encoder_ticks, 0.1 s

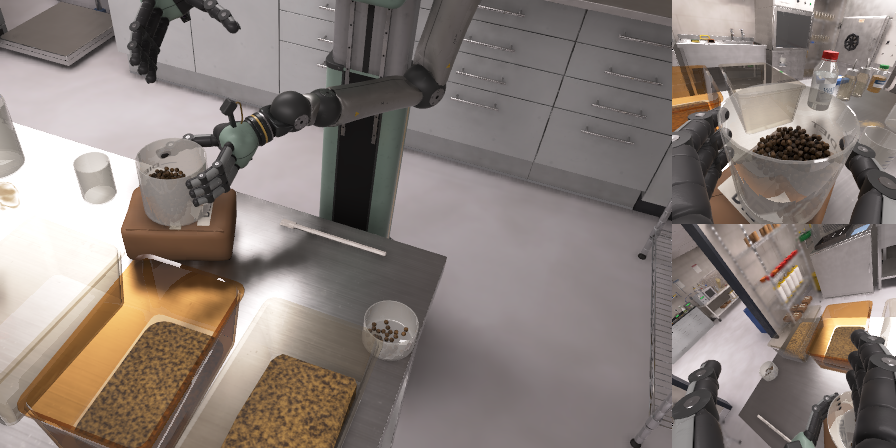R joints 45 54 -30 131 -49 -23 -154, 582 -93 401, 69 65 -31, 52 -75 -39, 126, tips 0 -75 145, 23 74 147, 0 74 147, -23 74 147. L joints -1 -6 -32 102 1 -26 84, 592 -125 155, 83 -53 -20, -54 -84 0, 111, tips 0 67 145, 23 -62 146, 0 -61 147, -23 -60 147. Torso joints 854. Camera 1313 405 857, -69 -23 -68, -36 93 6
2564,2663,1706,3533,1491,1792,293,126,0,-75,145,23,74,147,0,74,147,-23,74,147,2041,1983,1680,3206,2060,1755,3008,111,0,67,145,23,-62,146,0,-61,147,-23,-60,147,854

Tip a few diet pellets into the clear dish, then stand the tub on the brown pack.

2564,2663,1706,3534,1491,1791,293,126,0,-75,145,23,74,147,0,74,147,-23,74,147,2039,1984,1680,3201,2058,1764,3009,96,0,40,147,23,-49,148,0,-48,148,-23,-48,148,855
